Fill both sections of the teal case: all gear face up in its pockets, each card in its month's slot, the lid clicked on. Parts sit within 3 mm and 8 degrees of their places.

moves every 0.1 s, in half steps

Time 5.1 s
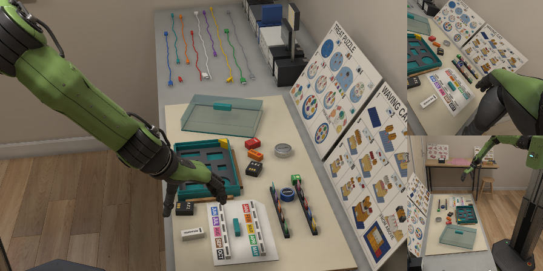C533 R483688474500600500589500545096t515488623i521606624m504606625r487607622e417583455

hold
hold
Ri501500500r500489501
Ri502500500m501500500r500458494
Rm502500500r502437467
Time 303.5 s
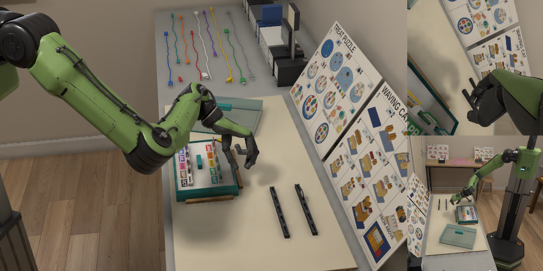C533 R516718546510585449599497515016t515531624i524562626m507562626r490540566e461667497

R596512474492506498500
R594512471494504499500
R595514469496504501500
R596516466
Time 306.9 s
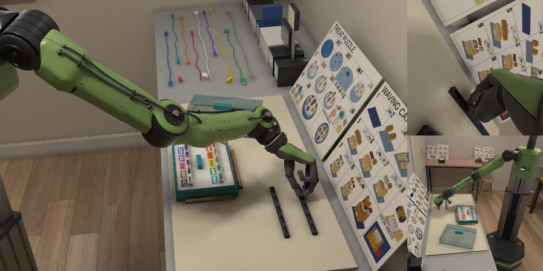C533 R552731533506586449600499510000t515538624i524552626m506552625r490540564e468663515

Ri499495498m499496498r500500497
R498494500r500500497e500494500
R498482500e500482500
R500466502m500496498r500500497e500466500
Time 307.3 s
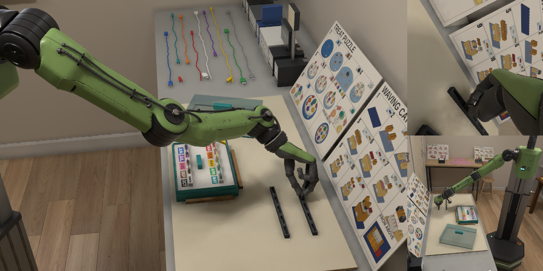C533 R552730533505586449600500510000t515539624i524552626m506552625r490540561e468662515

R500458500e500460500
R498462500r500501497e500460502
R498478500e500474500
Re500490502
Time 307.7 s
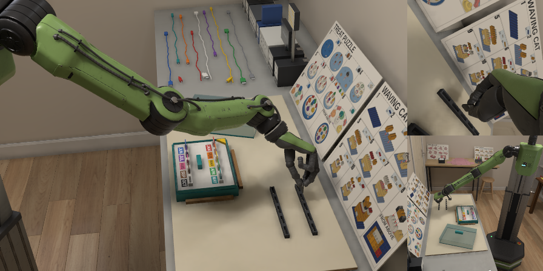C533 R552722533506586449600499510000t515539624i524552625m506552625r490541557e468654515

Rr500501499
hold
hold
Rr500502499
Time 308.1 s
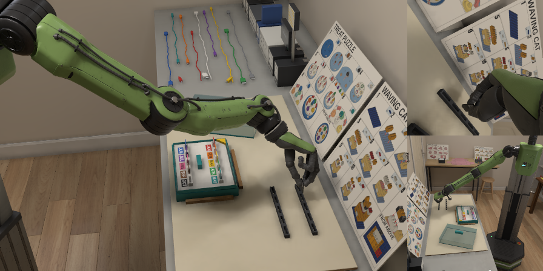C533 R552723533505586449600500510000t515539624i524552625m506552625r490542556e468654515

R500494500e500494500
R500484500e500484500
R500476500e500476500
R498480500e500478500
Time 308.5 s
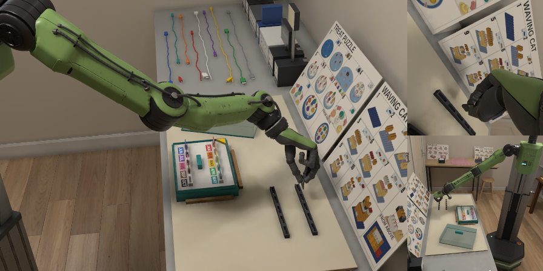C533 R553719533506586449600499510000t515539624i524552625m506552625r490544555e468652515

hold
hold
hold
hold
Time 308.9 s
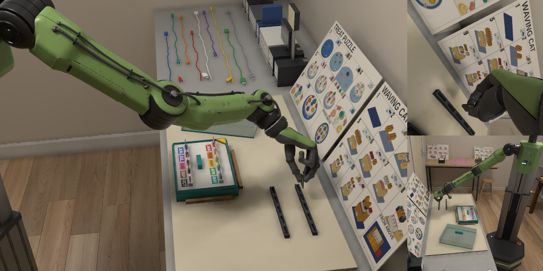C533 R552719533505586449600500510000t515539624i524552625m506552625r490544555e468651515

hold
B500500503
B500500514
B500500532
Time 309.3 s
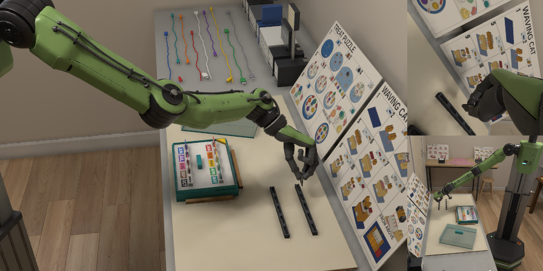C533 R552719535506586449599499511000t515539624i524552625m506552625r490544555e468651517

R499498506 B500500550
R498498508500498500500 B500500561
B500500564
B500500560
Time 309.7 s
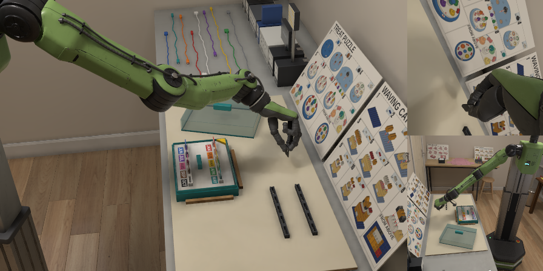C533 R545719572516586451595499530000t515539624i524552625m506552625r490544555e466651535

B500500550
B500500534
R502500496 B500500515
R503500495500502500500
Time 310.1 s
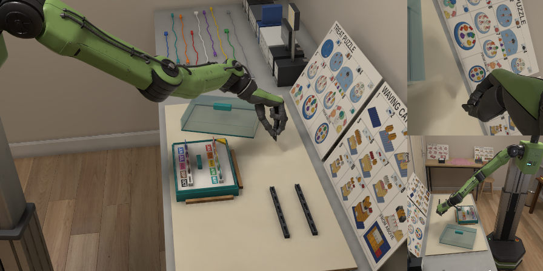C533 R540719587520586452593499538000t515539624i524552625m506552625r490544555e464651547

hold
R500500500
hold
hold
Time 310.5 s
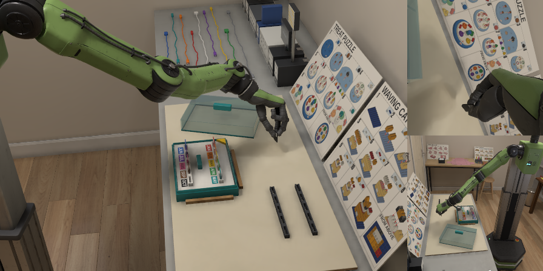C533 R540719586519586452593500537000t515539624i524552625m506552625r490544555e464650547

R468496480495508497500
R436492459492514493500
R414490445491516491500
R408486443494516490500
